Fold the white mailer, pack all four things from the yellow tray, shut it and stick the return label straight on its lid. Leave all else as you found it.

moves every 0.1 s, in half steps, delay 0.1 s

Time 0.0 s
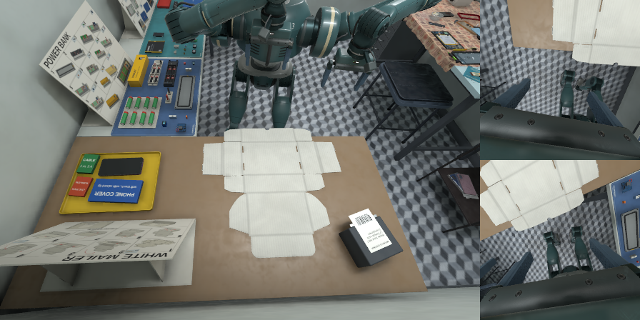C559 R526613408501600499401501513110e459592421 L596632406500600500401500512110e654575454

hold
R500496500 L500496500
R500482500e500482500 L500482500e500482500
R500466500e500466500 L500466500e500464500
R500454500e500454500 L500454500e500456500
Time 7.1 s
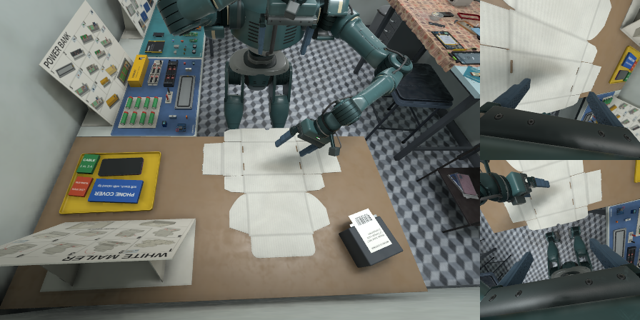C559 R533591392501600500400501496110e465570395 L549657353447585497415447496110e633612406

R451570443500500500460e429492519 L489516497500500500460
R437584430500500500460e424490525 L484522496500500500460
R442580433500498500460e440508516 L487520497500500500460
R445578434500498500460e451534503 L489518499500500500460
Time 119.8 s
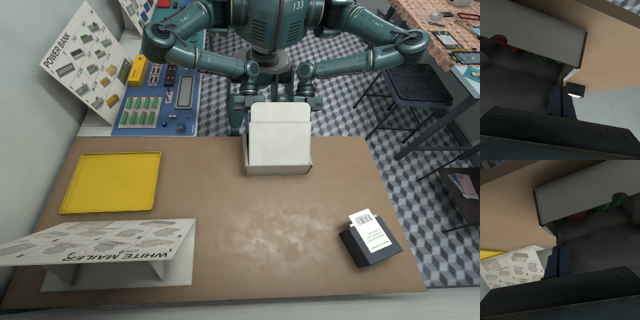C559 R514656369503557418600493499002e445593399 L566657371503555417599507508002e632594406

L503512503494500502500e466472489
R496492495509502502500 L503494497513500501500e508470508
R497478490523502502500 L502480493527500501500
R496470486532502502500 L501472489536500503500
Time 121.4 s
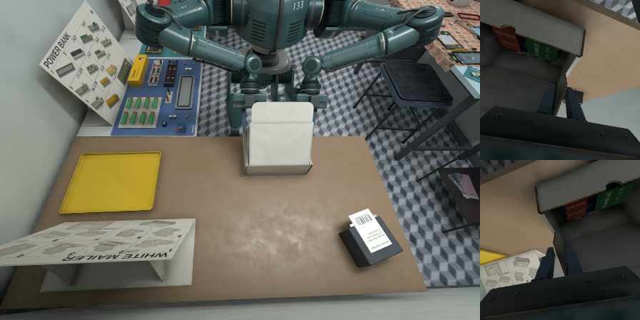C559 R514651367502571430600494497022e444582401 L567652369503571430599506510022e632579408

R499486513e501486504 L500486515
R500476523e500480506 L500478523
R500472529e498480507 L499472527
R498472530e496482507 L500472529
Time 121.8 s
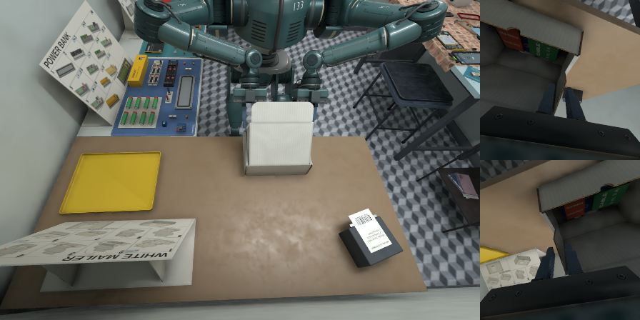C559 R514647370502571430600494497022e444580402 L567649373503571430599506510022e632576410

R499480519e497488505 L499480521
R500492508e501494502 L500492508
hold
R500500500
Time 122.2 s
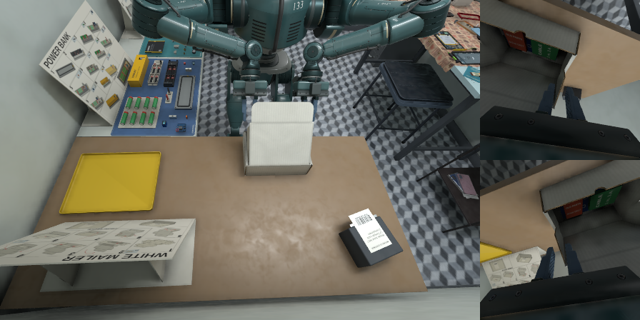C559 R514644374502571430600494497022e444577403 L566645376503571430599506510022e632573411

hold
hold
L498500501
hold
L498500501
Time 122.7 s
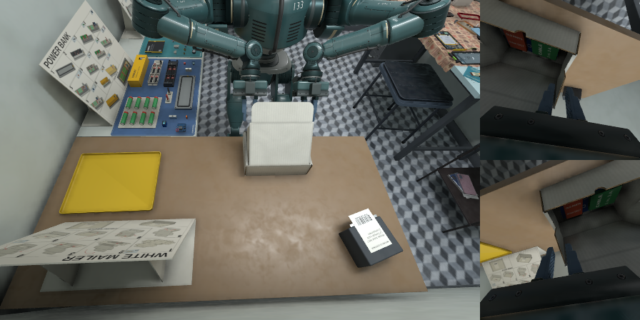C559 R514644374502571430600494497022e444577403 L566645376503571430599506510022e632573411

hold
hold
R450504485512492505494 L548502495511508493494
R406510466525486510500 L593500491521518486500e599492581
R405516441536490509500 L589482492522534475500e589478590
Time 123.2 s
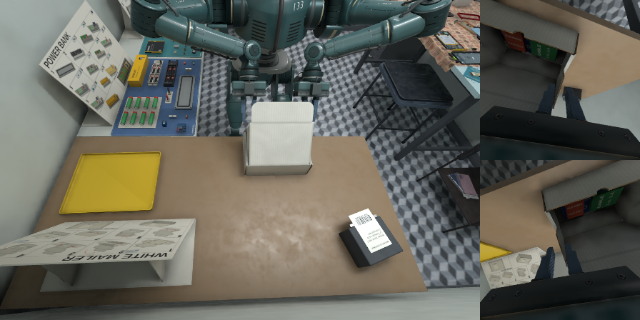C559 R510644372502574432600496499021e439577406 L570646376503573432600503508019e636573414

R430524417541494505500 L561464496519550464500e555472574
R463528400545494498500 L533456499516558458500e532482549
R489526397545496492500 L512452505512560459500
R508520407541496489500 L494456510509556464500
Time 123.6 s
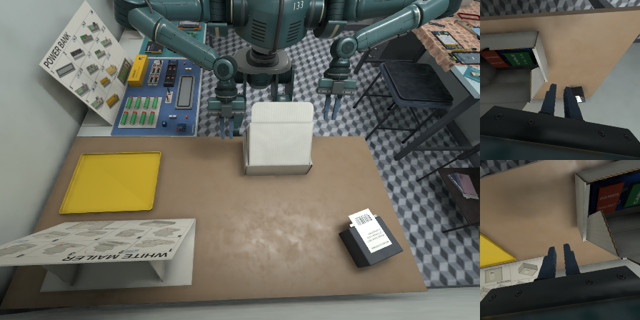C559 R494649356504590457600498505016e429578413 L584639375502582443595480475016e650569430

R518520414538496488500 L485458512508552467500
R531520423534496487500 L475460515506552467500
R562528438529496486500 L466454520505558465500
R590536459524496489500 L459450524507564463500e467456501
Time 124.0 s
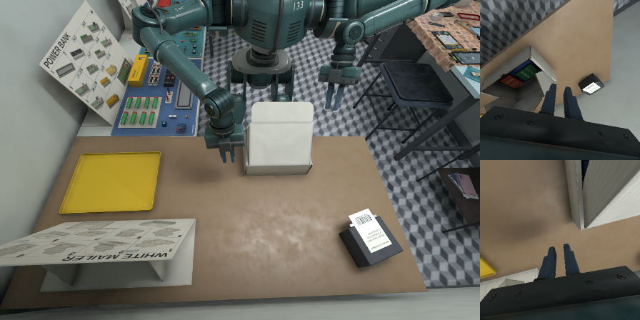C559 R498653337513598485599488506016e443585401 L581630378501585448570461439016e649563432

R610540485517498493500 L455450525507564463500e462456498
R618540501509500495500 L446454523507562465500e453458488
R620540509506500498500 L421468515507550471500e429460467
R618540514504500499500 L402484504505534480500e404464453
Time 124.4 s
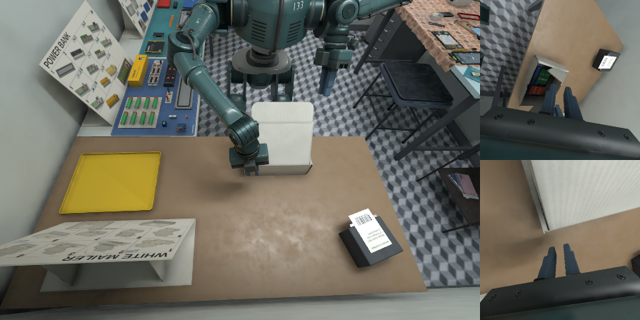C559 R520661332520598499598480505016e466595392 L571619383502588452522453415016e640554431

R617538518 L389502495502518491500e393474448
R600530518 L400512490e403486456
R558516513 L443510495
R518506504
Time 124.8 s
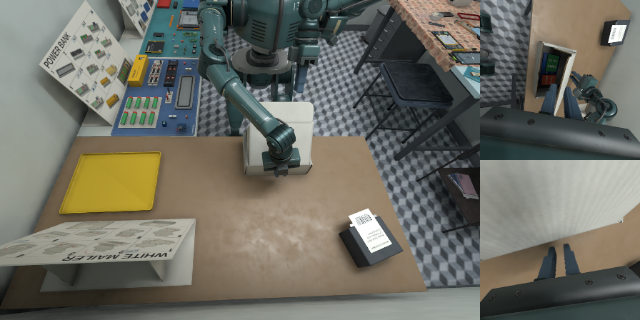C559 R545669335520598502598480505016e486601391 L549618382502588453503453412016e619548421

hold
R500500500
hold
hold
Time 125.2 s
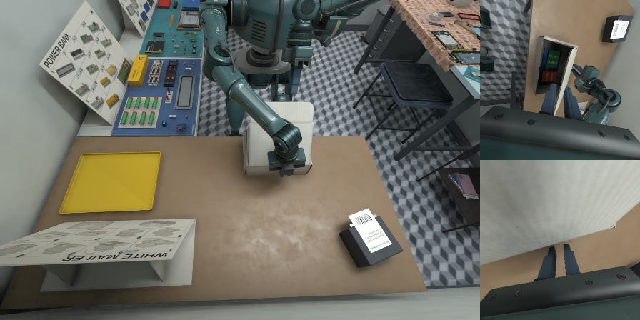C559 R547670336520598501598480505016e488602391 L547619382502588453504453412016e617548420

R500498506500500500484 L500512494483500498484
R499500513 L501522487468500498500
R498500515 L500524485475500499500
R499500513 L502520485
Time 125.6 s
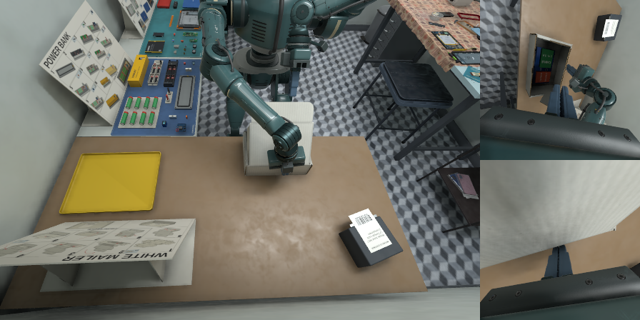C559 R547670338520598501598480505000e486601391 L547622381502581441503441419000e615546420

R500500508 L502520485
L501516487
L500514492
R501500502 L500516494
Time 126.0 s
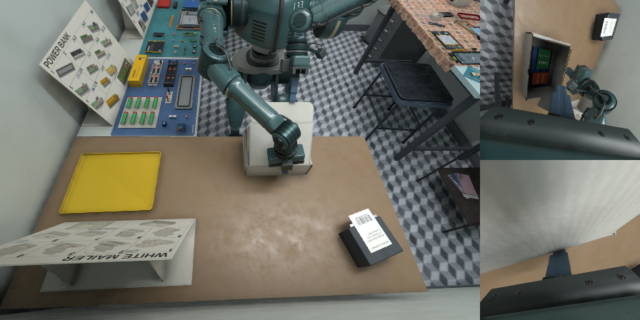C559 R547670339520598501598480505000e484600391 L547625378503580439503439421000e613548418

L500522500496500501500
L500530506494500500500
L499538513489500499500
L500544516487500499500
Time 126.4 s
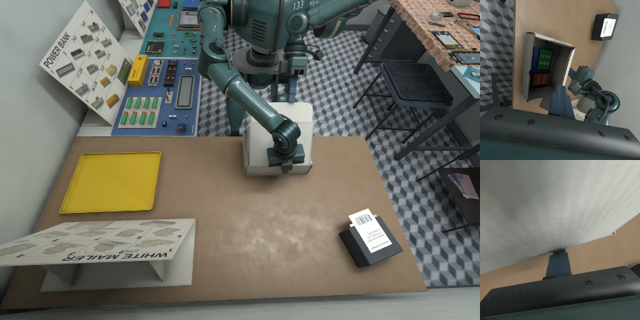C559 R547669339520598500598480505000e484600391 L547628380503577436503436423000e611548418

L499550519490500501500e462510481
L499558519e461516478
L499560511511500501500
L501556504525500501500
